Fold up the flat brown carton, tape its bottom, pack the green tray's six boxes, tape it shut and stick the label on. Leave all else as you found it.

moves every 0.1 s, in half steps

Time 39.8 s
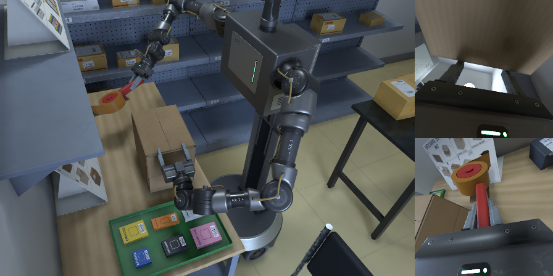C543 R425731563453557432436531570022e470666668 L483725467464473589407500463084e574718410

R520410398488494470500
R528406401488492470500
R531404404490492469500
R537406406492492469500e447446430
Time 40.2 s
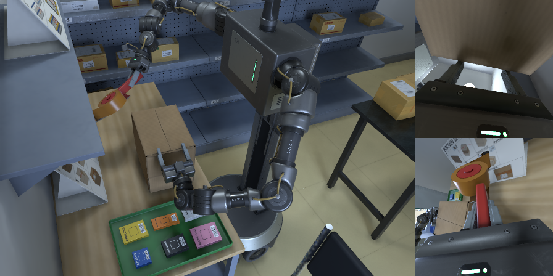C543 R431713544470562428442548566022e458659655 L483725467464473589407500463084e574718410

R540404409494490468500
R547406411498490467500
R552406413500490468500
R557406414502488467500
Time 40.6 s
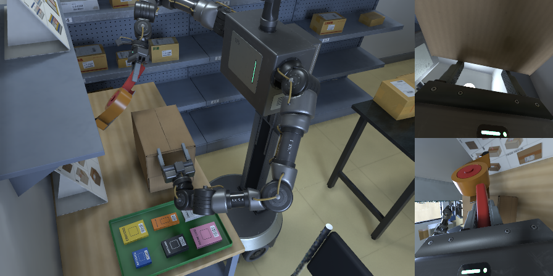C543 R439697529488568427450559563022e448645639 L483725467464473589407500463084e574718410

R560408417507488467500e475432413
R564412417511486468500e481426402
R567418418516486470500e488428393
R570424415520486469500e495432382
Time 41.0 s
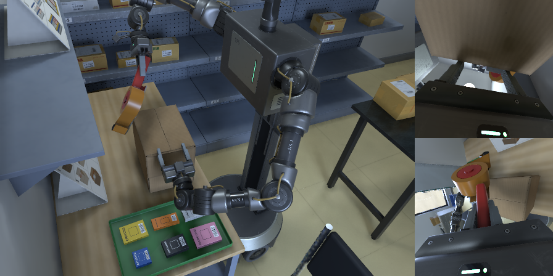C543 R453678511515575435459564565022e444630618 L483725467464473589407500463084e574718410

R573428412524488469500e505430369
R572438410530488471500
R573446407537488473500
R571456401542486475500
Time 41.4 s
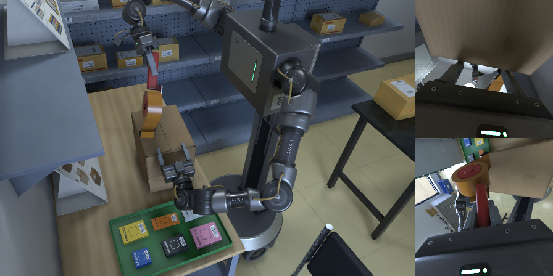C543 R468665494537582457466555576022e448615587 L483725467464473589407500463084e574718410

R569468400545488478500
R557482409538490483500
R546496424528494489500
R526510447515498494500
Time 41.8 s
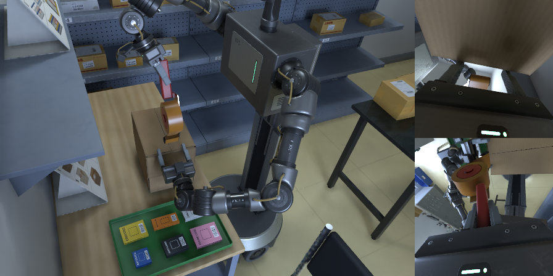C543 R481661476550585485465536587022e468605551 L483725466464473589407500463084e574718410

R513518467
R502516482
R499510492
hold
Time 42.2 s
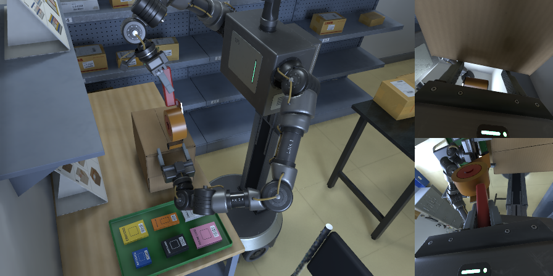C543 R483664471550585487466534588022e472607544 L483725467464473589407500463084e574718410

hold
hold
hold
hold
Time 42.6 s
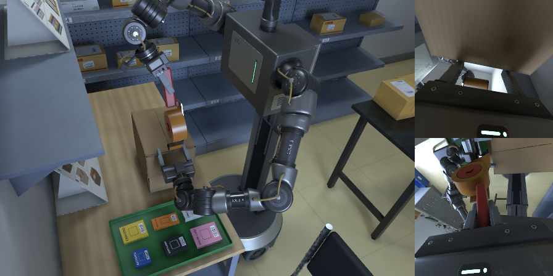C543 R483664471550585487465534588022e472607544 L483725467464473589407500463084e574718410

R497498499497500499500
hold
R499502496
R501524491499500503500
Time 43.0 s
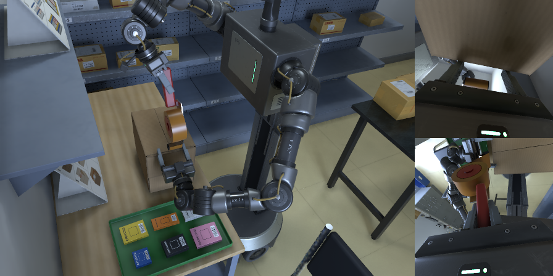C543 R483664471550585487465534587022e471608544 L483725467464473589407500463084e574718410

R502546484500502506500 L500510500
R502558484
R501554487501502502500
R501552491501500502500
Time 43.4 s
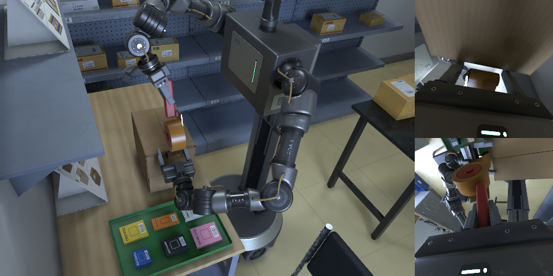C543 R484675468547587487465532588022e469613542 L483725467464473589407500463084e574718410

R500550496503500501500
R500550496
R500546496503500501500
R500528496510500503500
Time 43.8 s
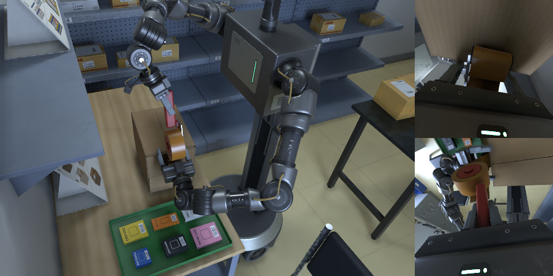C543 R484685467546588489465529589022e467619540 L483725467464473589407500463084e574718410

R500510496515500505500
R499498496513500506500
R496496501
R492482514503500501500
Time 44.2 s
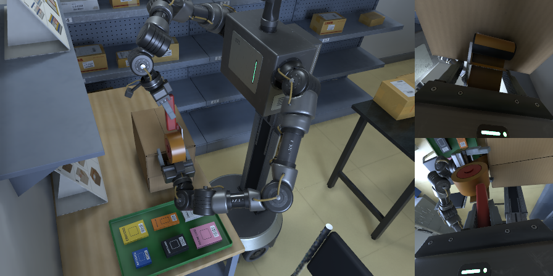C543 R485686466544590494464523590022e472618535 L483725467464473589407500463085e574718410

R489468521500500500500
R490458523497500499500
R492458524497500499500
R492460524497500499500
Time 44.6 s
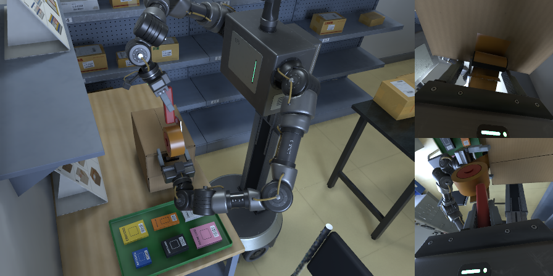C543 R484679469545588490465528589022e469615541 L483725467464473589407500463085e574718410

R490464525497500499500
R489472526497500499500
R487480528497500499500
R488488530497500497500
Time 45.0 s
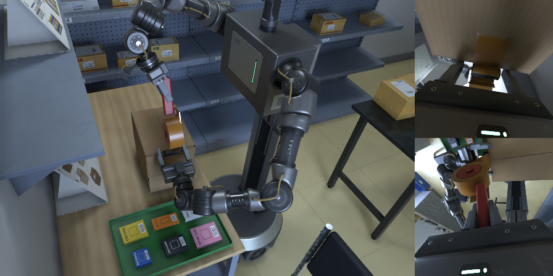C543 R482674473547587485465534587022e464613548 L483725467464473589407500463085e574718410

R488494530495500498500
R486498536494500496500
R481502546494500496500
R475508563494500496500
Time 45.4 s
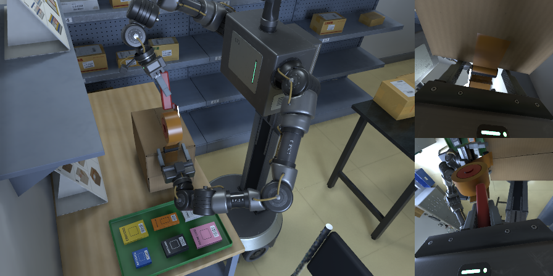C543 R480673479550584479467541585022e456616559 L483725467464473589407500463085e574718410

R470514576492500497500
R465518587492500495500
R462520590492500495500e463522604
R463520592492500497500e473520603
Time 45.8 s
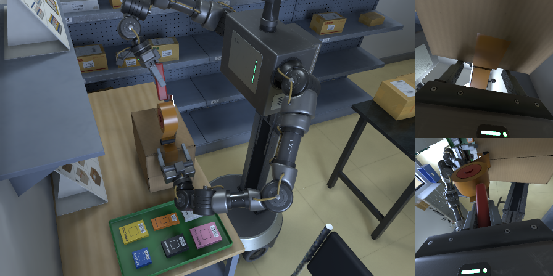C543 R473674495553580471468550581022e446622580 L483725467464473589407500463085e574718410

R463522594494500496500
R463522594494500496500
R462522594495500498500
R463522592497500497500
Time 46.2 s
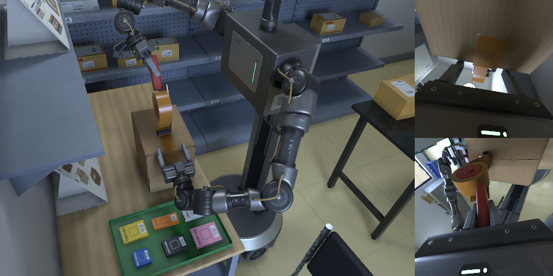C543 R466677513556574463470559575022e442629603 L483725467464473589407500463085e574718410

R465522591497500497500
R463524592497500497500
R463524594497500497500
R463524594495500498500e522508577
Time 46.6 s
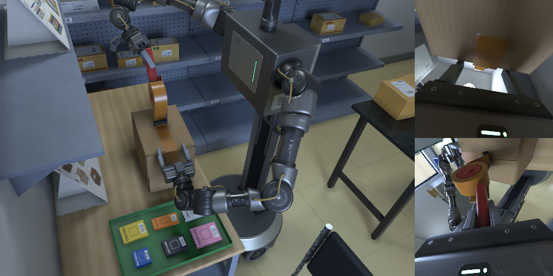C543 R459680531559568457473567569022e444635622 L483725467464473589407500463085e574718410

R465522591497500499500
R464520589497500499500
R463520587497502499500
R467518580497502499500
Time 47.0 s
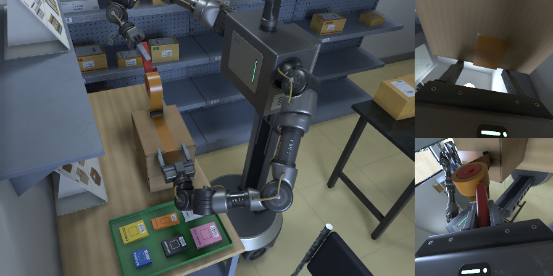C543 R452683548561563452475573563022e449638637 L483725467464473589407500463085e574718410

R472518571497500499500
R476514559499500498500
R480512547500500500500
R482510537500500500500
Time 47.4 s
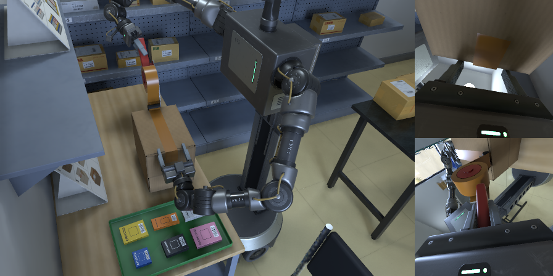C543 R448685561562559448477577559022e452639643 L483725467464473589407500463085e574718410

R486512531500500500500
R489512526500500500500
R490508519493500498500
R491512516490500495500
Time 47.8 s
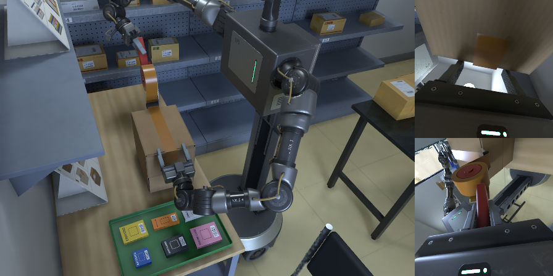C543 R445687566562559448477577559022e453639645 L483725467464473589407500463085e574718410

R494516511490500495500
R498516505490500495500
R500518500490500497500
R500518496490500497500
